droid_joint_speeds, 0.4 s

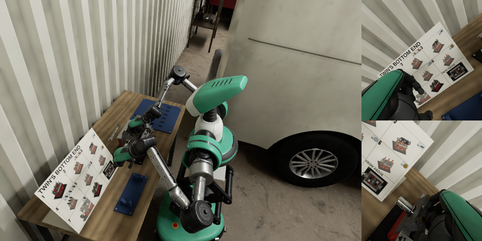R joints 122 21 -105 116 70 -75 93, 448 44 176, 0 0 -100, 99 10 0, 0, tips 18 36 106, 19 57 107, 6 44 63, -10 41 57, -22 42 51. L joints 104 101 -65 134 90 -82 33, 381 339 282, 0 1 -100, -100 1 0, 22, tips 15 -21 124, 15 -72 125, 6 -43 74, -10 -40 66, -21 -39 60. Torso joints 227. Base. Camera 96 935 1112, 9 -77 -63, -96 -23 14

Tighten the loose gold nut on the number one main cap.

[-0.05, -0.74, -0.01, -0.83, 0.72, -1.08, 1.72, 1.00, 0.000, 0.000, 0.000, 0.000, 0.000, 0.000, 0.000, 0.000, 0.000, 0.000, 0.000, 0.000, 0.000, 0.000, 0.000, -0.01, -0.01, -0.01, 0.00, -0.01, 0.00, 0.01, 0.77, 0.000, 0.000, 0.000, 0.000, 0.000, 0.000, 0.000, 0.000, 0.000, 0.000, 0.000, 0.000, 0.000, 0.000, 0.000, 0.003, 0.000, 0.000, 0.000]
